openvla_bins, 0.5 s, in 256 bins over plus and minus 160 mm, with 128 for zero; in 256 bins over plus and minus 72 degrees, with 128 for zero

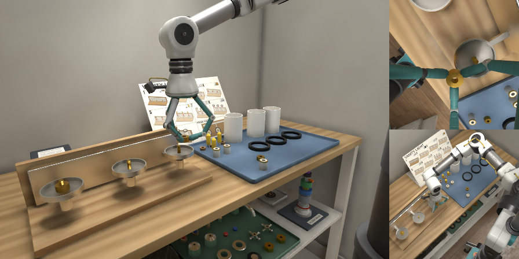R -28 51 653, 3 95 30, 41 -28 86, 21, tips 0 -16 166, 15 9 166, -15 9 166. Base. Camera 369, -3 -95 -30

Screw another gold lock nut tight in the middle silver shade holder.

83 130 110 127 94 118 9 128 128 128 128 128 128 128 128 128 128 128 128
